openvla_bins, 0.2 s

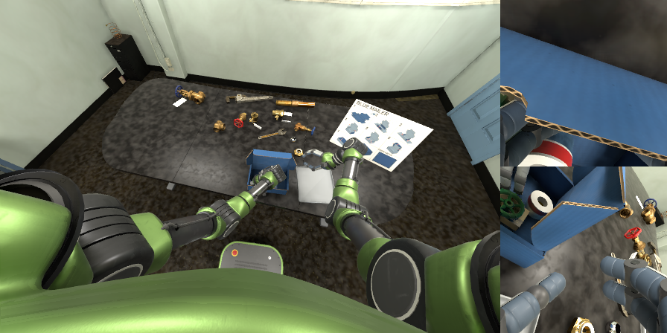R 304 -38 908, -78 -10 62, -14 -94 -32, 30, tips 0 -24 145, 12 23 146, -12 23 147. L 64 104 1010, 4 26 96, -99 11 2, 32, tips 0 25 144, 12 -25 146, -12 -23 146. Base. Camera 1696, 0 -50 -86

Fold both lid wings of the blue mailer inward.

128 128 129 128 128 128 96 128 119 127 128 138 128 128 138 128 124 108 96 141 129 127 68 128 131 128 128 125 129 128 126 129 128 128 128
